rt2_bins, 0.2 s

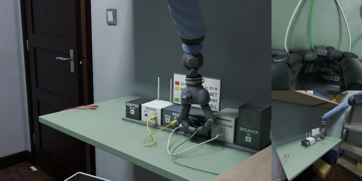R 840 -397 40, 5 -8 -100, -26 96 -9, 0, tips 0 -14 159, 15 4 159, -15 9 160. Base. Camera -67 -1240 474, 58 78 -22, 80 -60 0

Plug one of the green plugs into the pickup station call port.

0 130 129 129 129 127 129 255 128 128 128 128 128 128 128 128 128 128 128 128
